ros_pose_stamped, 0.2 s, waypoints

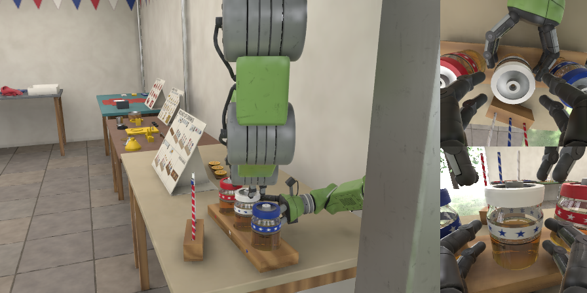R 486 18 69, 16 98 -10, 99 -16 0, 88, tips 18 -52 147, 18 52 146, -18 52 147, -18 -52 147. L 491 32 154, 0 0 -100, -100 -9 0, 79, tips 19 47 146, 18 -48 147, -18 -48 146, -18 48 146. Base. Camera -456 444 543, 91 -32 -25, -33 -94 -1
right_pose: {position: {x: 0.4863, y: 0.0181, z: 0.0693}, orientation: {x: -0.564, y: -0.481, z: -0.510, w: 0.436}}
right_gripper: {position: 0.0878}
right_thumb: {thumb_x: 0.0182, thumb_y: -0.0521, thumb_z: 0.1468}
right_index: {index_x: 0.0184, index_y: 0.0517, index_z: 0.1461}
right_middle: {middle_x: -0.0184, middle_y: 0.0518, middle_z: 0.1469}
right_ring: {ring_x: -0.0184, ring_y: -0.0517, ring_z: 0.1466}
left_pose: {position: {x: 0.4905, y: 0.0317, z: 0.1541}, orientation: {x: 0.740, y: -0.673, z: 0.002, w: 0.001}}
left_gripper: {position: 0.0791}
left_thumb: {thumb_x: 0.0188, thumb_y: 0.0474, thumb_z: 0.1461}
left_index: {index_x: 0.0184, index_y: -0.0478, index_z: 0.1466}
left_middle: {middle_x: -0.0184, middle_y: -0.0479, middle_z: 0.1464}
left_ring: {ring_x: -0.0184, ring_y: 0.0479, ring_z: 0.1465}
base: {forward: 0.0000, left: 0.0000, turn_left: 0.000}

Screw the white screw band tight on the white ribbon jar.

right_pose: {position: {x: 0.4877, y: 0.0275, z: 0.0685}, orientation: {x: -0.565, y: -0.480, z: -0.511, w: 0.435}}
right_gripper: {position: 0.0872}
right_thumb: {thumb_x: 0.0180, thumb_y: -0.0517, thumb_z: 0.1468}
right_index: {index_x: 0.0184, index_y: 0.0515, index_z: 0.1461}
right_middle: {middle_x: -0.0184, middle_y: 0.0520, middle_z: 0.1469}
right_ring: {ring_x: -0.0184, ring_y: -0.0515, ring_z: 0.1465}
left_pose: {position: {x: 0.4905, y: 0.0317, z: 0.1543}, orientation: {x: 0.740, y: -0.673, z: 0.002, w: 0.000}}
left_gripper: {position: 0.0797}
left_thumb: {thumb_x: 0.0188, thumb_y: 0.0476, thumb_z: 0.1461}
left_index: {index_x: 0.0184, index_y: -0.0476, index_z: 0.1466}
left_middle: {middle_x: -0.0184, middle_y: -0.0482, middle_z: 0.1464}
left_ring: {ring_x: -0.0184, ring_y: 0.0482, ring_z: 0.1465}
